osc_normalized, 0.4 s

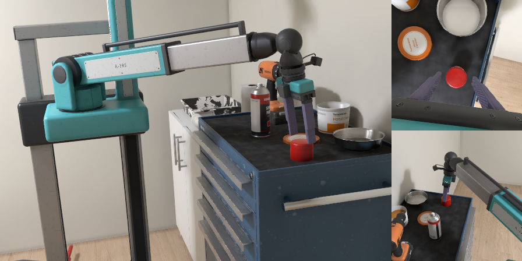R 551 602 71, -2 15 -99, 100 9 0, 88. Camera 1833 8 470, -94 21 -26, 23 97 -5

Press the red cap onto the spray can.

[-0.002, 0.001, -0.229, 0.000, 0.000, 0.000, -0.37]
